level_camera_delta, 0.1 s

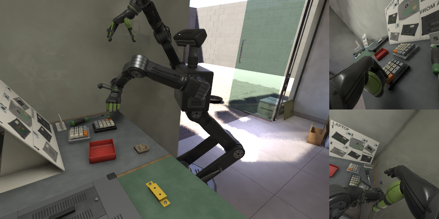R -212 8 950, 0 100 0, -99 0 -12, 96, tips 15 -12 123, 21 106 124, 4 106 125, -13 107 122, -28 104 102. L -289 406 899, -6 93 -36, -8 36 93, 0, tips 21 -44 80, 17 -48 125, 6 -44 74, -10 -40 66, -23 -39 60. Base. Camera 456, 2 37 93, 100 -4 0

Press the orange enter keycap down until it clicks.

R502499500t500500500 L518497480t500500501i500500500m500500500r500500501l500500500 B500500500
